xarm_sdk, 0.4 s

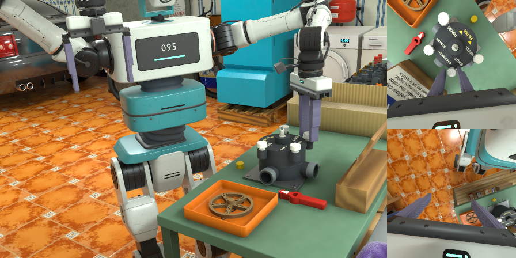R 290 -234 308, 0 0 -100, 0 100 0, 128. L 478 267 113, 0 0 -100, -100 10 0, 35. Camera 1325 -416 528, -87 35 -34, 40 91 -7
right.set_servo_cartesian([289.9, -234.4, 308.0, 179.9, 0.0, 180.0])
right.set_gripper_position(850)
left.set_servo_cartesian([478.0, 267.3, 113.2, -179.8, -0.1, -95.7])
left.set_gripper_position(234)

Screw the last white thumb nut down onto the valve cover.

right.set_servo_cartesian([289.8, -234.5, 307.9, 179.9, 0.0, 179.9])
left.set_servo_cartesian([478.0, 267.4, 113.1, -179.9, -0.1, -96.7])
left.set_gripper_position(1)
